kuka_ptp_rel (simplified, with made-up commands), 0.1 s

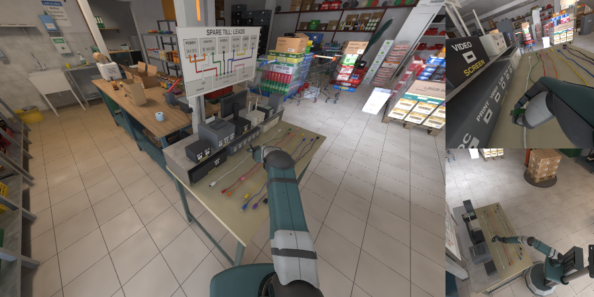R joints 8 65 70 -13 72, 862 -71 63, 66 49 -57, 54 -84 -10, 0, tips 8 34 124, 16 58 126, 6 38 71. Torso joints 657. Base. Head -3 39. Camera 25 168 770, 77 -4 -63, -5 -100 0

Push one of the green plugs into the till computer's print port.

PTP_REL {A1 0.77, A2 -2.27, A3 3.28, A4 -1.08, A5 -0.02}
